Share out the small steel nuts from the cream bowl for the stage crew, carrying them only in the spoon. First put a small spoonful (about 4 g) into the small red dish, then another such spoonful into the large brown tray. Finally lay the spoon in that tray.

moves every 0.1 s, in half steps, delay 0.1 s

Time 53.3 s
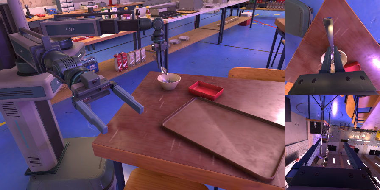C529 R486558332566517427575500567080e429547397 L520609524503600493590500543008e492547532

L503496492531500514500
L501490491533500516500
L502484490535500517500
L504478488534500518500
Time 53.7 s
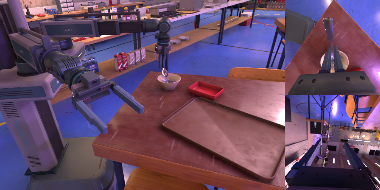C529 R486558332566518427575500567080e429547397 L520608522492598516590500543008e500547519

L505474489532500517500
L505472489529500515500
R497496501 L503476492522500510500
L502484494513500506500
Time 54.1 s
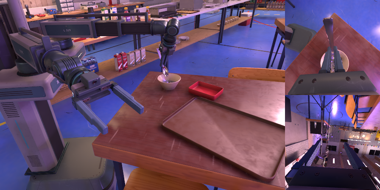C529 R486558332566518427575500567080e429547397 L522604519481591538590501544008e509547505

L498490499505500503500
R499496502
hold
hold
L499500502
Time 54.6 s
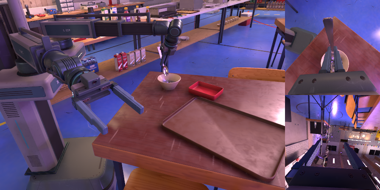C529 R486558332566517427575500567080e429547397 L522602519479588541590501544008e511547501

R499508502e500510500 L499508502e500510500
R499524502e500526500 L497524501e498526499
R497536501e500540500 L497538501e498540499
R496538502e499542502 L499540502e500542500
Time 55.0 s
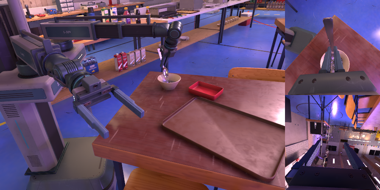C529 R486561332566518427575500567080e429549397 L522606519479589541590501544008e511549501

R496528502e499532502 L499530502e501532498
R499512502 Le500516500
hold
hold
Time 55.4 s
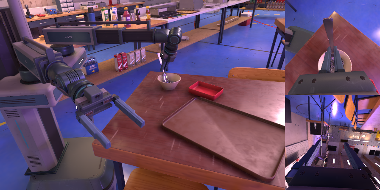C529 R486567332566517427575500567080e429556397 L522611519479589541590501544008e511556501

hold
hold
hold
L500500500498500499500
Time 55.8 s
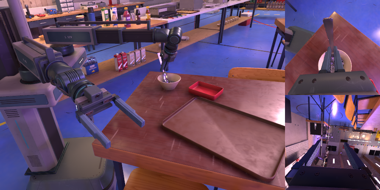C529 R486567332566518427575500567080e429555397 L522611519479589541590501544008e511555501

L501502498497500498500
L501506496493498495500
L502510494490498493500
L503512492486500493500
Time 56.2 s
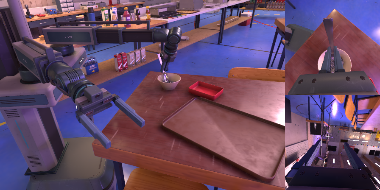C529 R486567332566518427575500567080e429555397 L522612518480590538590501544008e511555501

L503512492484500491500
L504512491484500491500
L505510489484500491500
L505510489484500491500
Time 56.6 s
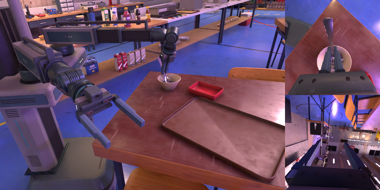C529 R486567332566518427575500567080e429555397 L523615516486595527590501544008e508555505

L504508491484500491500
L502506494484500491500
L501506496483500493500
L501504496481500492500
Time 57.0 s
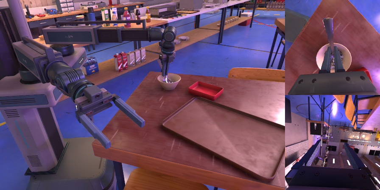C529 R486567332566518427575500567080e429555397 L524617514492598516590500544008e506555509

L502504497482500490500
L501502498484500491500
L501500498486500493500
L498498499487500494500
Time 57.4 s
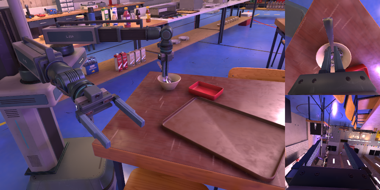C529 R486567332566518427575500567080e429555397 L525618513497600504590501544008e502555516

L498498499487500494500
L498498499487500494500
L500496500488500492500
L498496499490500493500
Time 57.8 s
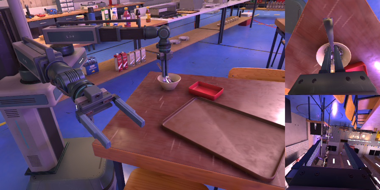C529 R486567332566518427575500567080e429555397 L525618513502600495590501544008e499555520

L498496499489502495500
L500494500489502495500
L500494500487500494500
L498494499487500494500
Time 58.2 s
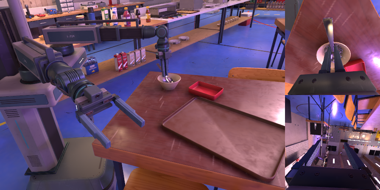C529 R486567332566518427575500567080e429555397 L525618512506599487590500543008e497555524

L498492499489500495500
L500492500489500495500
L499492502487500494500
L498488503486500493500
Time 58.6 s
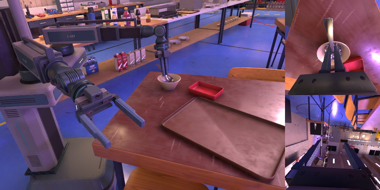C529 R486567332566518427575500567080e429555397 L525616512510597478590500543008e494555528

L497486505484500491500
L495484507482500490500
L494482508481500489500
L493480510480500491500
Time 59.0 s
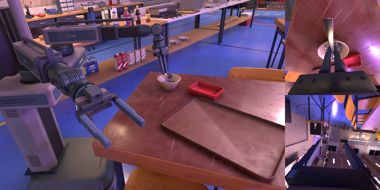C529 R486567332566518427575500567080e429555397 L525614513516593467590500543008e490555534

L493478510481500492500
L496480509484500491500
L494480508486500493500
L495484507489500495500
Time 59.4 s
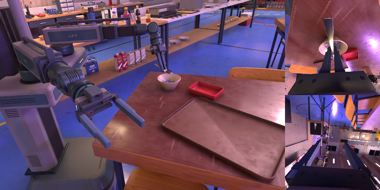C529 R486567332566518427575500567080e429555397 L524610515522587455590499543008e486555542

L497488505492500497500
L499494502497500498500
hold
hold
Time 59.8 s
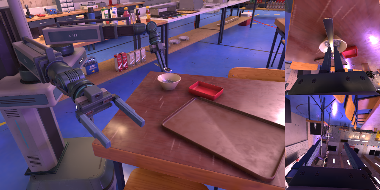C529 R486567332566518427575500567080e429555397 L524608515524584451590500543008e484555545

hold
hold
hold
R497492501 L497492501
R497480501e500484500 L497480501e499484502
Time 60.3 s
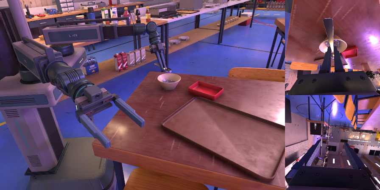C529 R486567332566518427575500567080e429555397 L524608515524584451590499544008e484555545

R499466502e500470500 L499466502e499470502
R499460502e500464500 L499460502e502464501
R499466502e500470500 L499466502e500470500
hold
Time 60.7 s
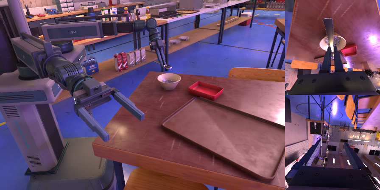C529 R486561332566517427575500567080e429550397 L524603515524584451590499543008e483550545

hold
hold
hold
hold
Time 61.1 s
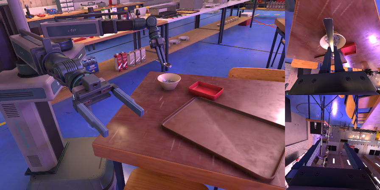C529 R486560332566518427575500567080e429548397 L524601516524584451590499544008e484548545

L499500502502504501500
L501504503505508503500
L504512505511514505500
L507518507517522507500
L509522508523526509500
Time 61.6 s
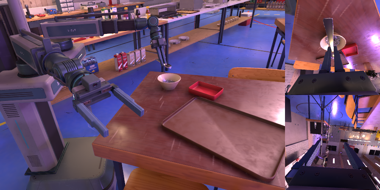C529 R486559332566517427575500567080e429548397 L524603516519586454592500538008e487548545

L509522508526526508500
L509520508529524508500
L510518507530522506500
L507516505533518506500
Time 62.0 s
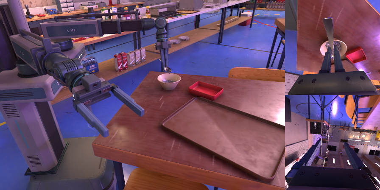C529 R486560332566518427575500567080e429548397 L526608518506594468598500520008e497548539

L502512504535514505500
L499508502537508506500
L499502502538502505500
L498496503538500505500
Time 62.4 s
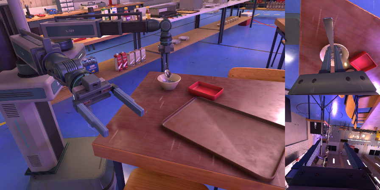C529 R486560332566518427575500567080e429548397 L527611518500600493600501510008e503548526

L497490505538500505500
L497484508538500505500
L497478508539500503500
L497474508537500503500
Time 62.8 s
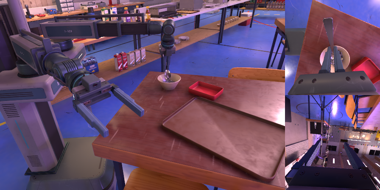C529 R486560332566518427575500567080e429548397 L527610519496598521599502510008e505548512

L498472506532500503500
L501478506522500503500
L499484504513500502500
L498490503507500500500
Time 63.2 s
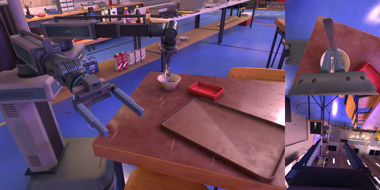C529 R486560332566518427575500567080e429548397 L527605520494590543599501510008e507548501

hold
hold
hold
R497502501 L499502502
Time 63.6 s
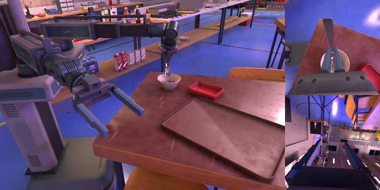C529 R486560332566518427575500567080e429548397 L527604521494589546599501510008e507548500

R497514501e500518500 L499516502e502518501
R499528502e500532500 L500530500e502532501
R499534502e500538500 L498536499e501538498
R498526503e500530500 L497528501e500530500
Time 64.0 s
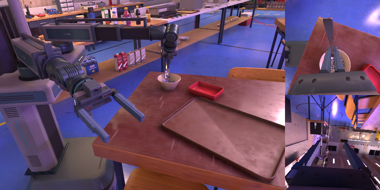C529 R486564332566517427575500567080e429552397 L527609521494589546599501510008e507552500

R496510502
hold
hold
hold
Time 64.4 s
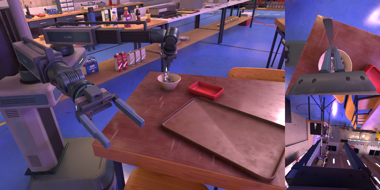C529 R486567332566517427575500567080e429556397 L527611521494589546599501510008e507556500

hold
L500500500497500501500
L499502497496500499500
L499506494493500500500
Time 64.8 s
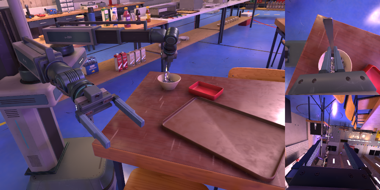C529 R486567332566518427575500567080e429555397 L527612520494589545599502510008e507555500

L500508493488500499500
L501510491487500498500
R499496502 L501512488484500499500
L500512486482500497500
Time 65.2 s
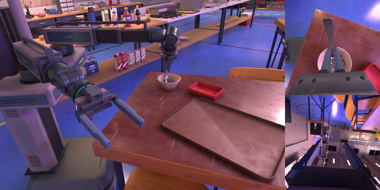C529 R486567332566518427575500567080e429555397 L528614518495593537599502510008e507555502

L500510486482500497500
L501510488482500497500
L500508490482500497500
L497508493481500496500
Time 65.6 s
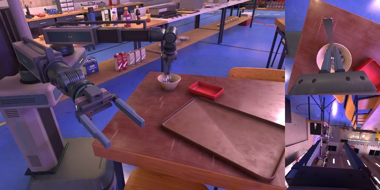C529 R486567332566517427575500567080e429555397 L528616515496597525599501510008e506555506

L499506494481500496500
L499504497481500499500
L501502496481500499500
L499502497482500497500
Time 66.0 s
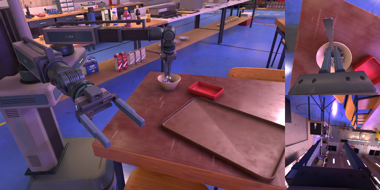C529 R486567332566517427575500567080e429555397 L528618514498599511600501510008e505555512

L498500499482500497500
L498498499485500497500
L498498499487500498500
L498498499487500498500
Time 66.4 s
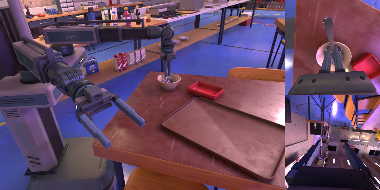C529 R486567332566517427575500567080e429555397 L528618513499600499600501510008e504555518

L498496499487500498500
L498496499487500498500
L498496499488500499500
L498494499488500499500
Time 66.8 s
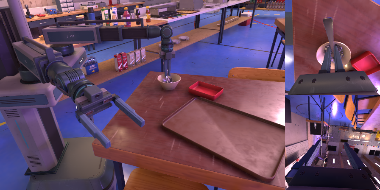C529 R486567332566517427575500567080e429555397 L528618513501599490600501510008e503555523

L498494499487500498500
L498494499487500498500
L499492502487500498500
L500492500487500498500
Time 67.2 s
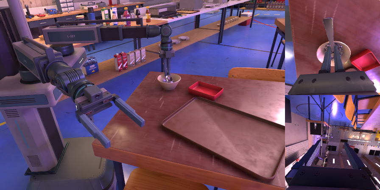C529 R486567332566517427575500567080e429555397 L528617512501598481600501510008e503555527

L497490501487500498500
L498488503484500499500
L498486506481500499500
L498484506480500498500
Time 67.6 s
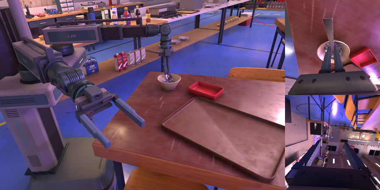C529 R486567332566517427575500567080e429555397 L528615513502595470600500510008e502555532

L497482508480500498500
L496480509480500498500
L496478512480500498500
L498478510481500496500
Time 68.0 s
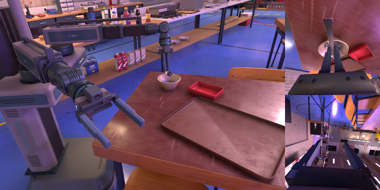C529 R486567332566517427575500567080e429555397 L528612514504590456600501510008e501555541

L498480510482500497500
L497484508487500498500
L499490504491500499500
L499494502
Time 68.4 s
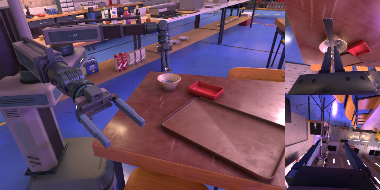C529 R486567332566517427575500567080e429555397 L528609516505584446600500510008e500555548

hold
hold
hold
hold
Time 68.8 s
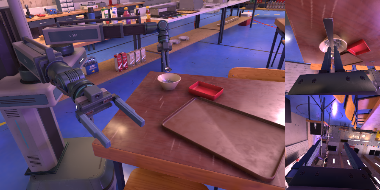C529 R486567332566517427575500567080e429555397 L528608516505584446600500510008e500555549

L504498498500498500500
L512498494500494500500
L524498487500490500500
L534498482500486500500
L550498474498482499500
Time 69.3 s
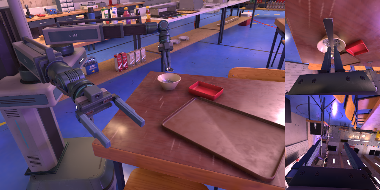C529 R486567332566517427575500567080e429555397 L531608515507584446599500514008e501555548

L559496468498478499500
L566496465498476499500
L568498462498474499500
L569498460500474500500
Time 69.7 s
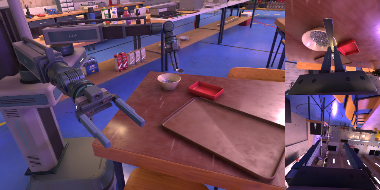C529 R486567332566517427575500567080e429555397 L543608508515584447596500529008e508555541

L569498460500474500500
L569496460499474497500
L565498462501476498500
L547506474506482502500
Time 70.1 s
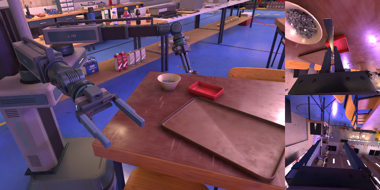C529 R486567332566517427575500567080e429555397 L558608499525584452589500547008e518555532

L527514485513490506500
L509518497516496511500
L500520500520498514500
L497520501521500515500
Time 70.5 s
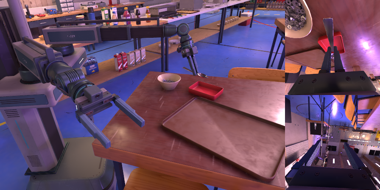C529 R486567332566517427575500567080e429555397 L566611495525589461584500554008e525555523

L497518501523500513500
L500516500523500513500
L500512500521500515500
L500510500521500515500
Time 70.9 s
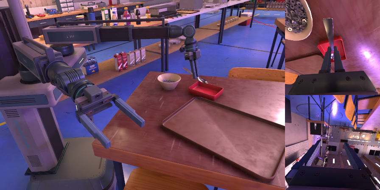C529 R486567332566517427575500567080e429555397 L566616495515596476584500555008e531555515

L499508497523500516500
L499504497525500517500
L501502496525500517500
L503498495526500515500
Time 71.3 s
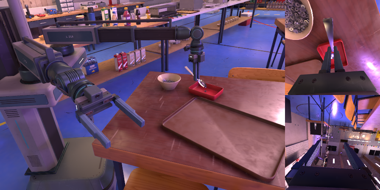C529 R486567332566517427575500567080e429555397 L566618495503600493584501555008e539555505

L503494495525500517500
L503490492525500517500
L505488493523500516500
L502486494520500514500
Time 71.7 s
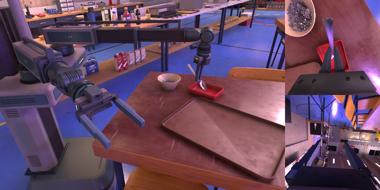C529 R486567332566517427575500567080e429555397 L567618493491599511584501555008e549555494

L502486497516500511500
L501488498513500506500
L499492497507500505500
hold
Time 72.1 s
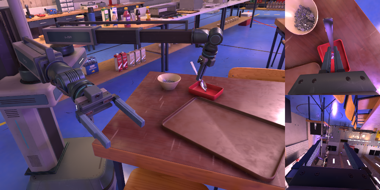C529 R486567332566517427575500567080e429555397 L568616492483596524584501555008e555555485

L499496502
hold
hold
R499492502 L499492502
R499478502e500482500 L499478502e499482497
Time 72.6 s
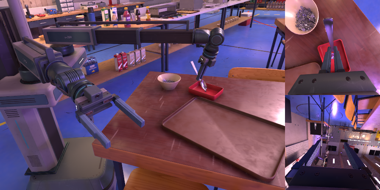C529 R486567332566517427575500567080e429555397 L568616492482595524583502555008e555555485

R497462501e500466500 L499462502e499466497
R496448502e500458500 L497448501e501458496
R496444502e499456502 L497444501e502456494
R499448502e500456500 L499448502e499456497
